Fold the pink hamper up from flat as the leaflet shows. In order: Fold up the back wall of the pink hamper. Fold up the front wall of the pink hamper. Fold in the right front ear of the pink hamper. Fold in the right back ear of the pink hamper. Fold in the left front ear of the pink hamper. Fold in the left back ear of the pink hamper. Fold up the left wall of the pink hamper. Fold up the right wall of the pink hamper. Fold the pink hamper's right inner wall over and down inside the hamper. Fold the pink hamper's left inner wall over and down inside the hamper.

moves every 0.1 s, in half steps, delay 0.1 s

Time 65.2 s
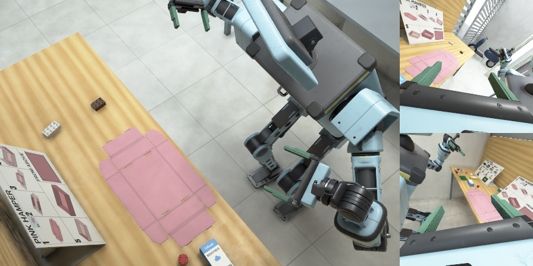C557 R495756520520529406415458468110e514801605 L550750386420521557548464580110e627808358

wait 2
L498500502
L493502505498502500500
L488504510496504499500
L483506513494506499500e490490496
L479506517492508499500e491484494
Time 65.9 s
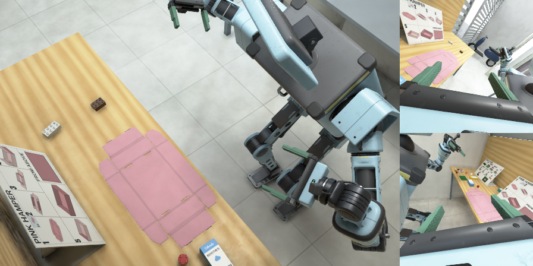C557 R495756520520529406415458468110e514801605 L549751387421522558549465580110e626808358

L477508518490510498500e487482494
L474510522490510498500e483482493
L469514525489510496500e483480493
L467518529487512496500e481476493
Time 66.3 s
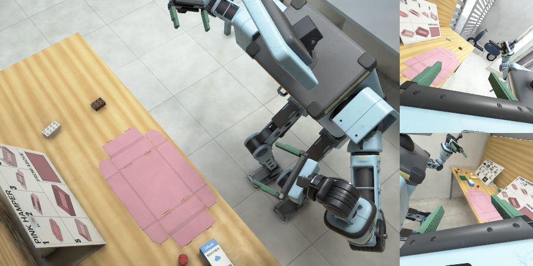C557 R495756520520529406415458468110e514802605 L544752391426528561554470579110e623804356

L467520529484514497500e481474493
L464524530484514497500e481472493
L464526530483514495500e481470493
L464530530481514495500e477468494
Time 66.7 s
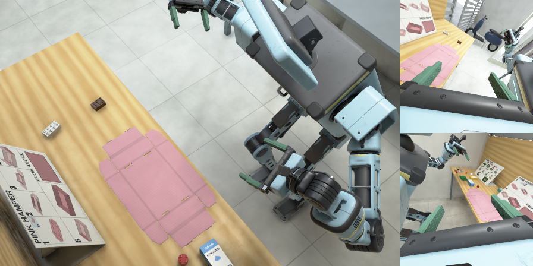C557 R495756520520529406415458468110e514801605 L536757397433537565561477576110e619799355

L464534530481514495500e479466494
L467538529479512494500e481462495
L468540523479512494500e483462495
L470544519479514494500e485460495
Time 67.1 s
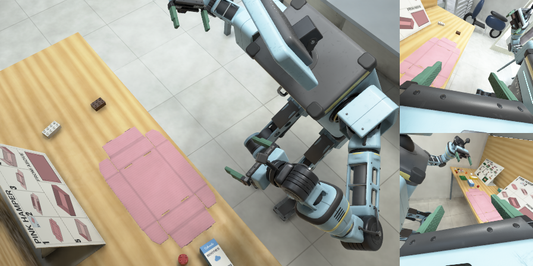C557 R495756520520529406415458468110e514801605 L529764404442549565568485572110e614791354

L473548514477512492500e484460497
L476550508477510492500e488462498
L479550505477510492500e490458498
L482552499477510492500e492458499
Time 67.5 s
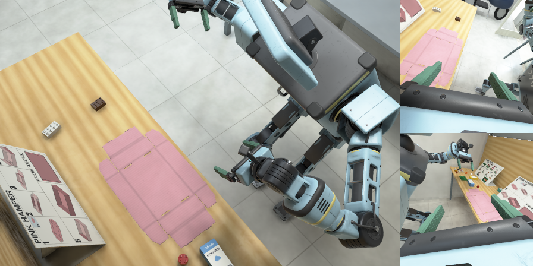C557 R495756520520529406415458468110e514801605 L523774407451562561574493567110e610783353

L485550491477510492500e494460499
L488550486479508492500e496464499
L491548482479506492500e496460501
L494544479479506492500e498464502
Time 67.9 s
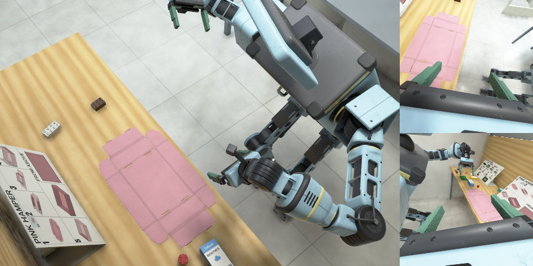C557 R495756520520529406415458468110e514802605 L519785406459575552578499562110e609774353

L496540475481506493500e500464502
L499540471483504493500e500472502
L501534472485504495500e504472501
L503530472485504495500e503472505
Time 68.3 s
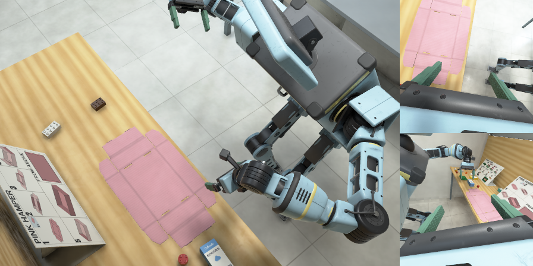C557 R495756520520529406415458468110e514802605 L518795400465583543581504559110e608767353

L505524472487502494500e504476503
L504522474489502494500e502482502
L504520478490502496500e502484502
L503512482492500497500e500488502
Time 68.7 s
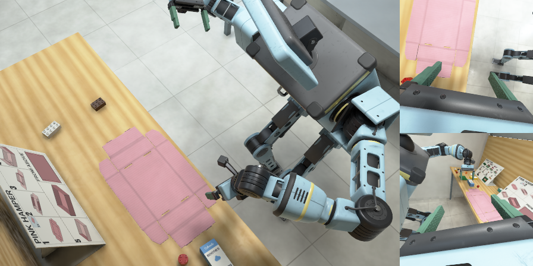C557 R495756520520529406415458468110e514802605 L519801395469588535582506556110e609762354

L502508486494500497500e504490501
L501506492
hold
hold
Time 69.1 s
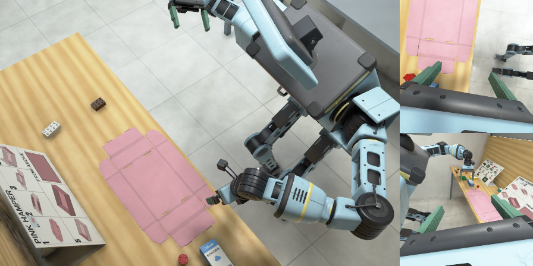C557 R495756520520529406415458468110e514801605 L519803392471590532583507556110e609760354

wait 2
R498500500
R496500497498500498500
R497502495
R495502495498498498500e491504492
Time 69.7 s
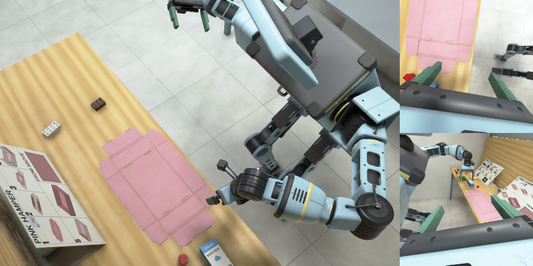C557 R494756519521528406415458469110e514801605 L519803392471590532583507556110e609760354

R493502495499498496500e490508490
R491504492497498493500e491508490 L500500500
R490504488497496493500e490508490
R488504488497496493500e488508488
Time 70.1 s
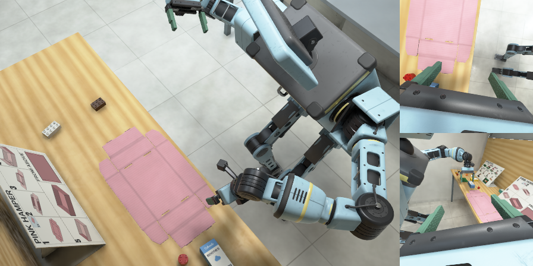C557 R493757518523526406414461468110e513803604 L519803392471590532583507556110e609760354

R486506485497496493500e488508488
R487508483495496491500e488512486
R485506479495496491500e485512483
R484506477497496491500e481510481
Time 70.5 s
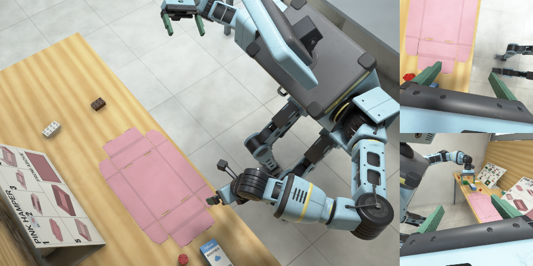C557 R490758514528522406413465466110e510805601 L519803392471590532583507556110e609760354

R484508475497494491500e479508478
R487510471498494489500e481512479
R485510467498494489500e479506478
R486510465498492489500e476506474
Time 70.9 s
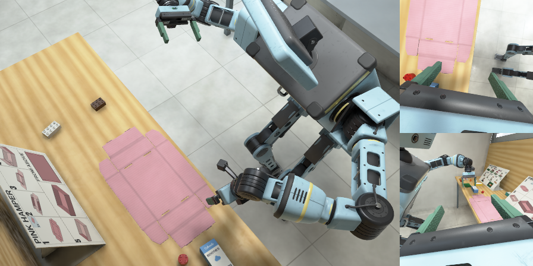C557 R487760508534518408412471462110e506806596 L519803392471590532583507556110e609760354

R486510461500492490500e474506471
R489512458500492490500e474504471
R490514454502492490500e474502471
R492514452502492490500e473500469
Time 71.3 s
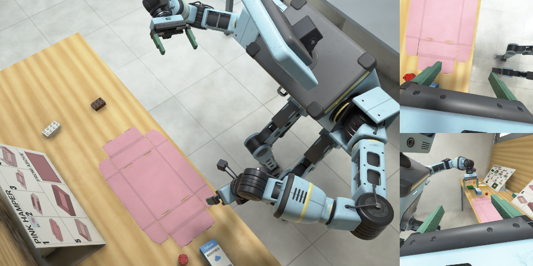C557 R484762499541514410413477456110e500807590 L519803392471590532583507556110e609760354

R494514450504490490500
R495516446505490493500
R497518445505490493500e474492465
R500520443507492493500e473488467
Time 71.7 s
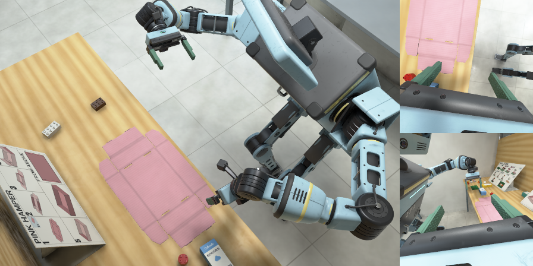C557 R483766488549515414415484449110e494807583 L519803392471590532583507556110e609760354

R502520443509492495500e473484467
R504522444511492496500e473482467
R506522442511492496500e473478467
R507524444513492498500e475476469
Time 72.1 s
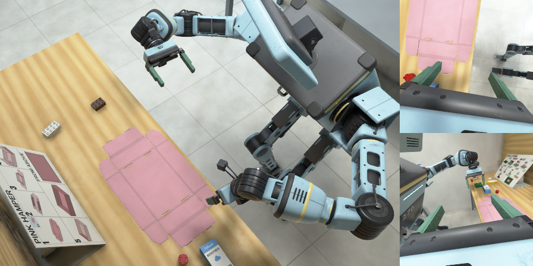C557 R484770475556519419419492442110e488803575 L519803392471590532583507556110e609760354

R507526446514494500500e475472467
R507528448514494500500e477470470
R506530452516496501500e479470470
R506530454516496503500e481468470
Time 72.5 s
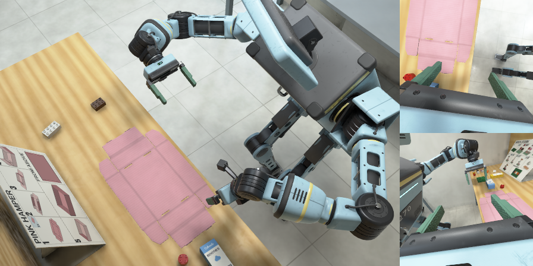C557 R486776463561526425422498437110e482798568 L519803392471590532583507556110e609760354

R505532458515498505500e482464473
R502534462517498507500e484462477
R499534467517498507500e486462477
R497534471517500507500e488464478
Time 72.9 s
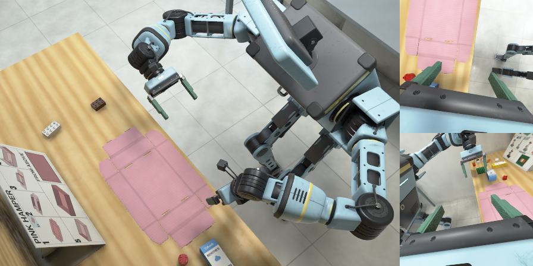C557 R487783455561538431424503435110e478791562 L519803392471590532583507556110e609760354

R494532477517502507500e491462484
R493532481517502507500e491464482
R489532484517502509500e493466483
R486532487517502509500e494466485
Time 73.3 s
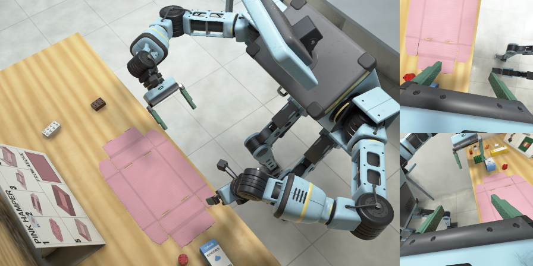C557 R486790450559550436423508436110e476783558 L519803392471590532583507556110e609760354

R485528491514504511500e496464489
R485526493512504510500e497466493
R482524497513504508500e497468491
R480522499513504508500e498470487
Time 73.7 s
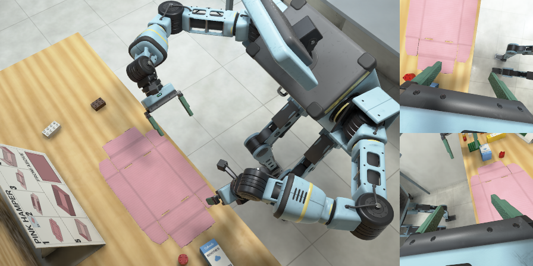C557 R482797448553560440421509439110e475775555 L519803392471590532583507556110e609760354

R480518501511504508500e499472492
R483518503511504508500e501474496
R483516503509504508500e501478496
R483510503507504505500e501480496
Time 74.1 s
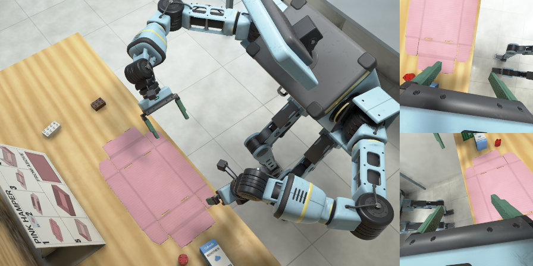C557 R478801448548568444419509442110e475770553 L519803392471590532583507556110e609760354

R487510504507504505500e500488498
R489508502505502505500e500492498
R492504501e500492498
R494502501502500502500e500488498
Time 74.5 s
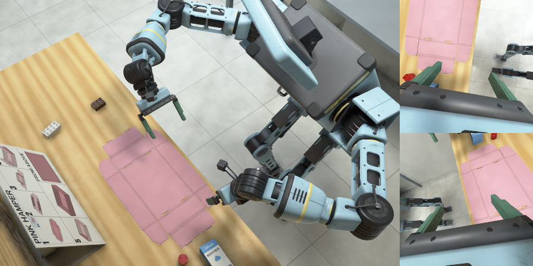C557 R475802449544572446418509444110e475767552 L519803392471590532583507556110e609760354

Re500492498
hold
R500502502
hold
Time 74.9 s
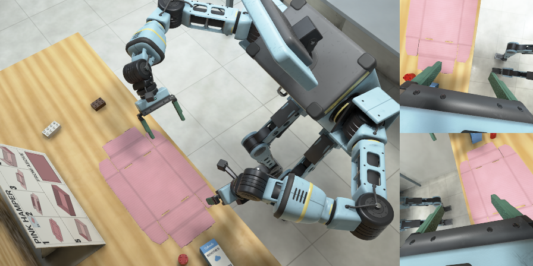C557 R475803449544573447418508444110e475765552 L519803392471590532583507556110e609760354

hold
B501499500
B506495502
B514488505
R496502499 B522480507
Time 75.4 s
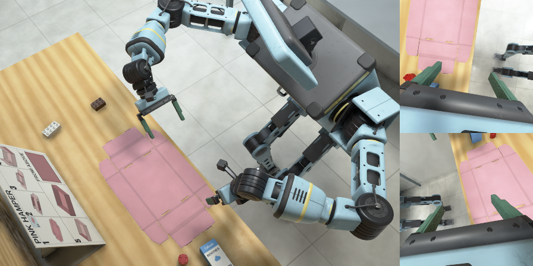C557 R474803449543573447418508444110e474765552 L519803391471590532583507556110e608760354

B529474509
B534470511
B537468512
B537469512
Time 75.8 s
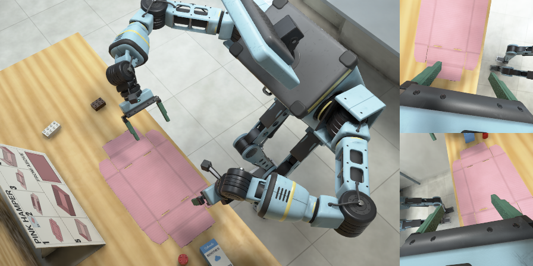C557 R460803447545573448419508442110e457765551 L506803391470590531581507558110e597760356

B534471511
B529475509
B522480507
B514487505
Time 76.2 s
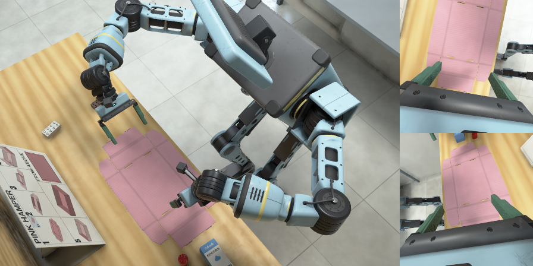C557 R442803444547573450421509439110e436765548 L490803390469590530579507561110e582760358

hold
hold
hold
R500508478500500500462 L483518513500500500460 B501499500
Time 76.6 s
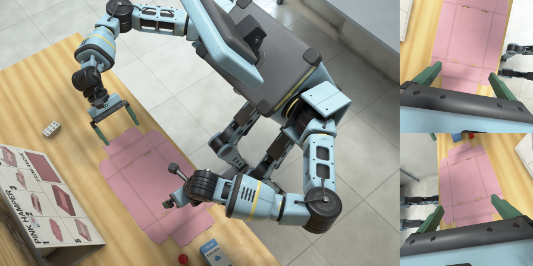C557 R437803444547573450422509438110e430765547 L486803390469590530579507561110e578760358

R496522455 L462538530500500500460
R492530438 L448554542500500500460
R496530430 L446556545500500500460
R501530425 L447558548500500500460
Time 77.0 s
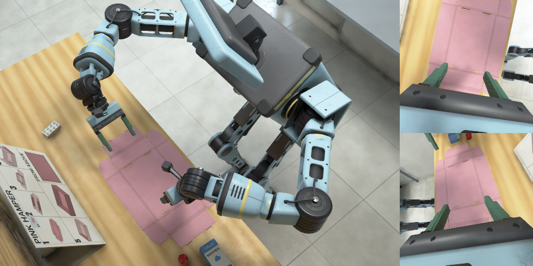C557 R436807436548572450422509438074e430767539 L479810395469590530579507562076e571762360

R497532424 L443560549500500502460e433518521
R495532424 L441560549500500502462
R497532424500502502500 L445558547
R496532426 L457548539
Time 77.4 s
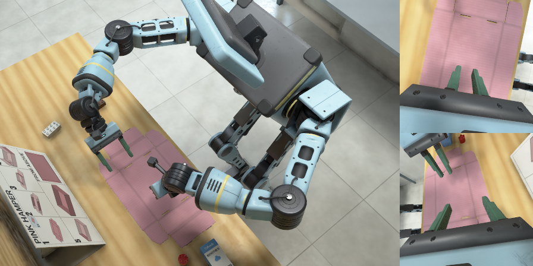C557 R436813419548572450422509438072e431770521 L467823405469590530579507561018e556767364

R496530428 L467534527
R498524441 L483522513
R499518457 L495514505
R498508477 L500512500
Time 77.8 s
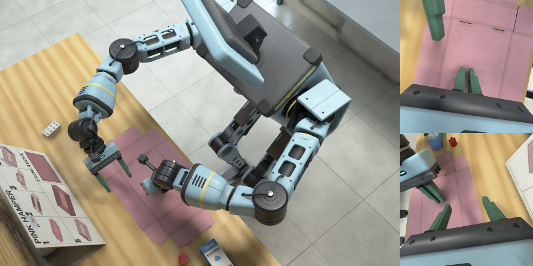C557 R436820404548573450422509438072e437775505 L460831412469590530579507561008e548771368

L500512500
hold
hold
hold
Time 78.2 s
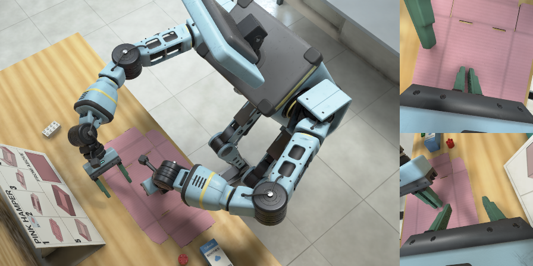C557 R436821402547573450422509439072e438776501 L459832412468590530579507561008e548772368

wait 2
R498504500
R500520500 L496508501
R502534502 L491508503
R502536502 L489508504
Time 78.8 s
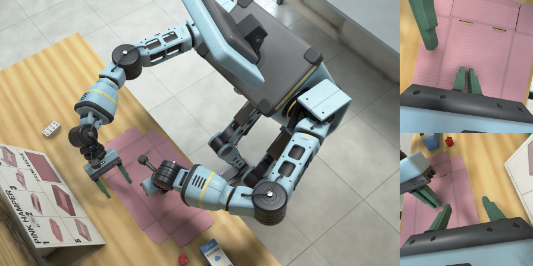C557 R436823402547573450422509439072e438777501 L459832412469590530579507562009e548772368

R500526502 L489508504
R500518500 L489508506
R498512500 L489508506
R498508500 L489508506
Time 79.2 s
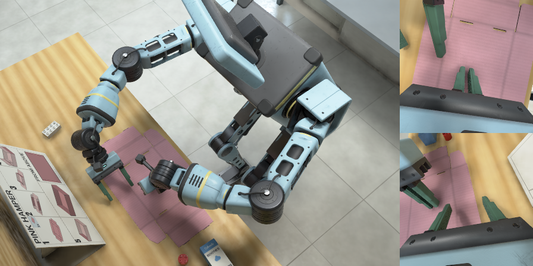C557 R436828402547573450422509439072e438780502 L457832413469590529579507562009e546772369

R498508500 L489508504
R500508500
R500510500 L498508502
R498510500
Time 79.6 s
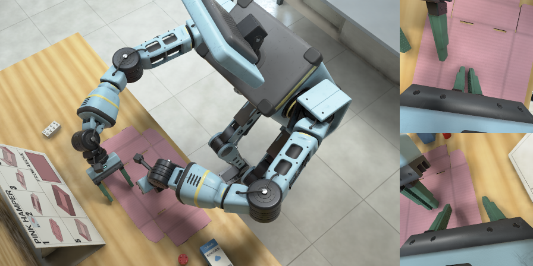C557 R436830402547573450422508439072e438781501 L456832413469590529579507561009e544772370

R498508500
R500508500
R500508500
hold
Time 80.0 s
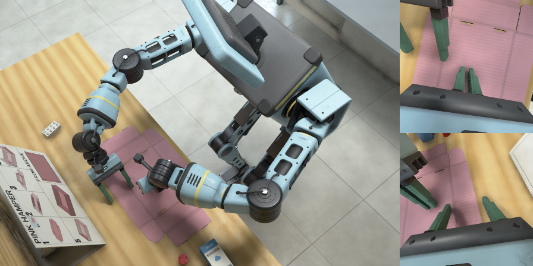C557 R436832402547573450422509439072e439782501 L456832413469590529579507562008e544772370

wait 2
R500504500
R500508500
R500510500
R500512500502500500500
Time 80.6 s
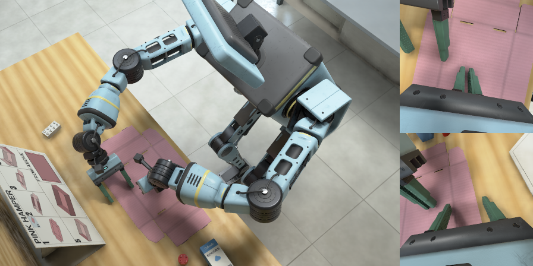C557 R436832402547572449421508439072e438782501 L456832413469590529579507562008e544772370

hold
R500512500
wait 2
L500514500
L500520500
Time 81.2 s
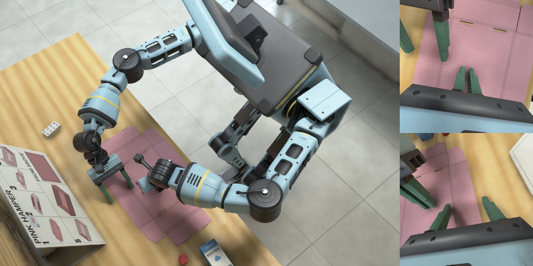C557 R436832402546573449421507439071e438782502 L456832413468590529578507562008e545772370

R508510503 L500526500
R515508509e492492511 L500530500
R520506512 L498532500
R520504512
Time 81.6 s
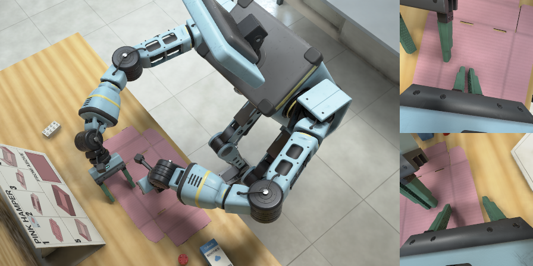C557 R438832403546573449421507439073e438781503 L456832413468590530578508562009e545773370

R515502507 L496532499
R511500506
hold
R510502504
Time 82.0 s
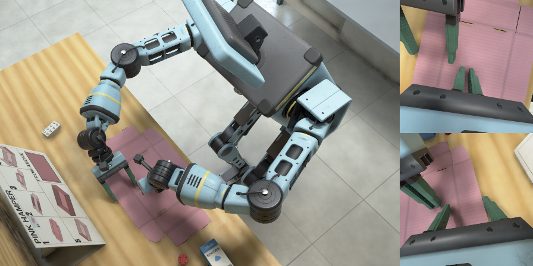C557 R439832404545573449421506440075e436780506 L456832413468590530579507561010e545773370

R510504504503498496507
hold
hold
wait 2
R508496503
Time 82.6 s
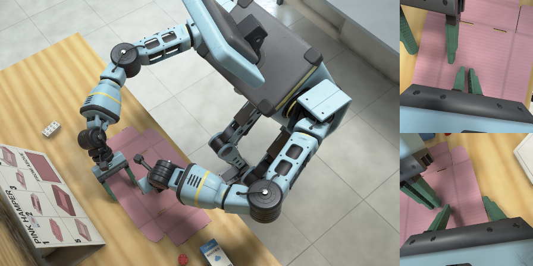C557 R439832404545573448420506440075e436780506 L456832413469590530579507561009e545773370

R506490503
R508486503
R508488503
R508488503
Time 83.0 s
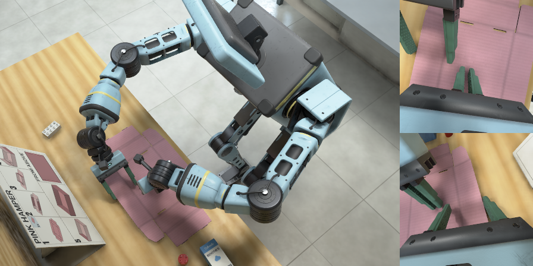C557 R439830404545573449420507440074e436779506 L456832413469590530579507561009e545773370

R508490503
R508494503
hold
hold
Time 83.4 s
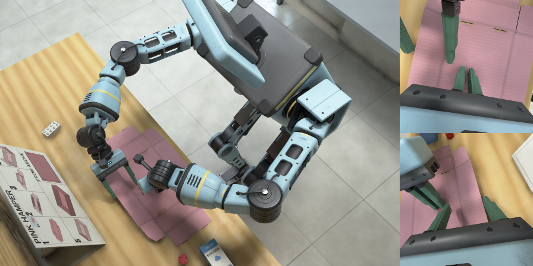C557 R439828404545573449420507440074e436778506 L456832413469590530579507561009e545773370

R508496503
R508494503
R508494503
hold
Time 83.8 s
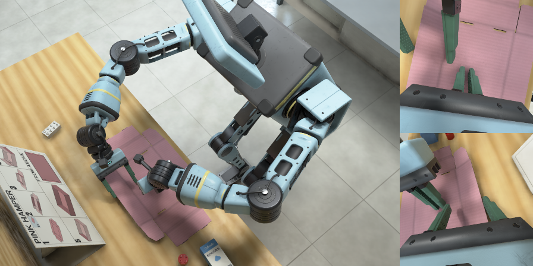C557 R440827404545573449420507440074e436778507 L456832413469590530579507561009e545773370

hold
hold
R504512501
R500522498
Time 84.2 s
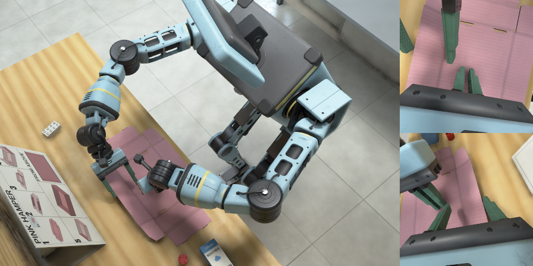C557 R440827404545573449420507440074e436777507 L456832413469590530579507561009e545773370

R495522493
R491518490
R493514493
R494514497
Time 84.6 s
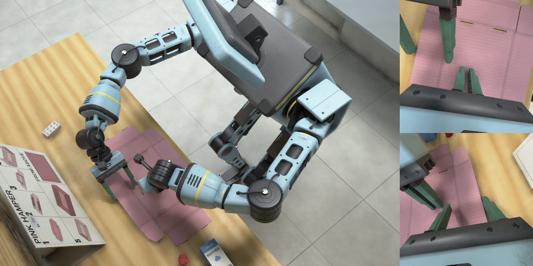C557 R439830403546573450421508439072e437780504 L456832413468590530579507561009e544773370

R500510500
R504506503
R503504505
R503502505
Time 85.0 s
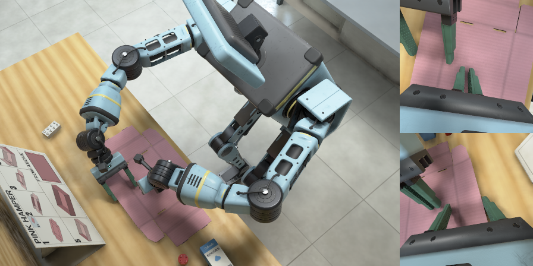C557 R439832403546573450421508439073e437781504 L456832413468590530579507561009e545773370

R503494505501500496500
R503484505499500496500
R507476509493500493500
R510470512490500488500
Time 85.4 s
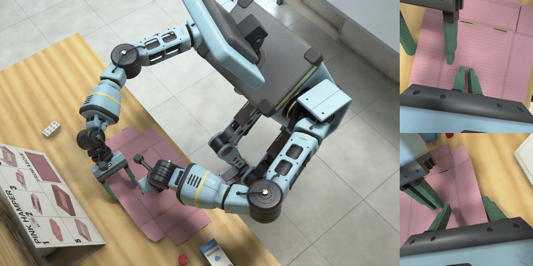C557 R440830404546572448421507439074e436780506 L456832413468590530579507561009e544773370

R514470515488500488500
R517472517490500490500
R521478518
R521486518501500494500
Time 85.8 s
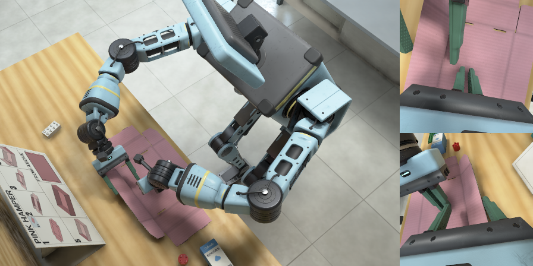C557 R442823406550564442421507439074e434781513 L456832413469590530579507561009e544773370

R514500513503498496500
R507514509
R512514512
R521510518e495492519
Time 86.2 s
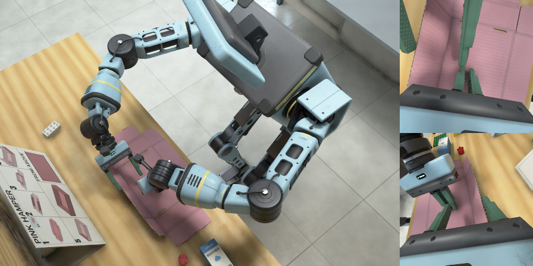C557 R444821408551563441421506439074e433780516 L456832413468590530579507561009e544773370

R530504523e492488523 Le497504504
R532502524e493490527
R528504525e494494525
R524508524e495496528
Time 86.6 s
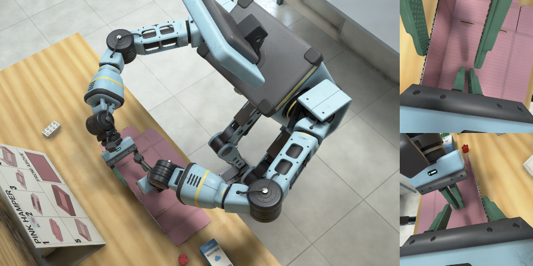C557 R449821412551563441421507439073e431778521 L456832413468590530579507561009e544772370

R520512526e496498526
R516516525
R511518520 L498532498
R508516514
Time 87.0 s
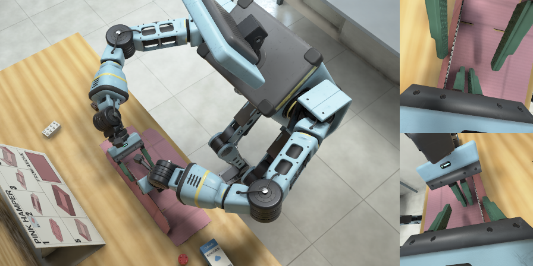C557 R454822417551563441421507439073e430778526 L456832413468590530579507561009e544772370

R503512507
hold
hold
R496504499
R480496488
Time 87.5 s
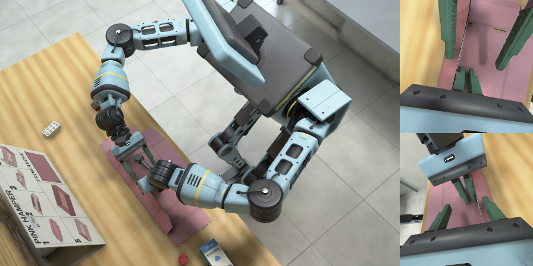C557 R456823418551563441421507439073e430778527 L456832413468590530579507561009e544772370

R460484475
R449484469
R448486471
R450474481
